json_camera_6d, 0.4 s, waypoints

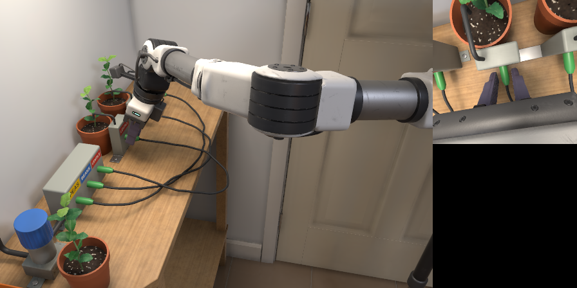R -194 -21 984, -37 70 61, 21 -58 79, 25. Camera 626, 0 -80 -60
{"arm": {"position": [-0.194, -0.021, 0.984], "rotation": [-0.908, -0.414, -0.067, 0.206, -0.580, 0.788], "gripper": 0.025}}

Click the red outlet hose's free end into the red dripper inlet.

{"arm": {"position": [-0.184, -0.040, 0.967], "rotation": [-0.903, -0.424, -0.069, 0.210, -0.575, 0.791], "gripper": 0.025}}
